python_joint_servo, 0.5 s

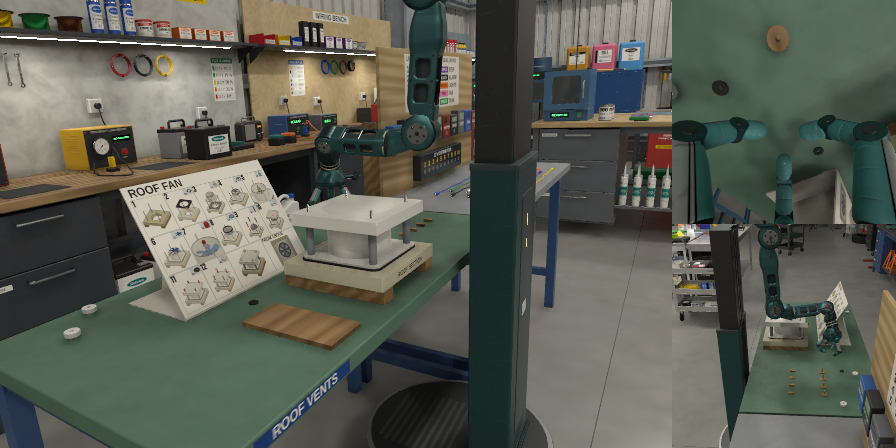R joints -8 -3 98 -31 -80 -111, 384 2 865, -4 9 -99, -52 85 10, 40, tips 0 -30 137, 24 14 136, -24 14 136. Torso joints 825. Base. Camera -395 1247 1233, 51 -82 -26, -86 -51 -6
arm.servo_j([-0.145, -0.057, 1.704, -0.549, -1.404, -1.940])
arm.gripper.move(0.040)
arm.move_thumb(0.000, -0.030, 0.137)
arm.move_index(0.024, 0.014, 0.136)
arm.move_middle(-0.024, 0.014, 0.136)
torso.move(0.825)
base.move(0.000, 0.000, 0.000)

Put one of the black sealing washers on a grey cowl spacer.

arm.servo_j([-0.074, 0.032, 1.552, -0.625, -1.413, -1.794])
arm.gripper.move(0.036)
arm.move_thumb(0.000, -0.027, 0.136)
arm.move_index(0.022, 0.013, 0.136)
arm.move_middle(-0.022, 0.012, 0.137)
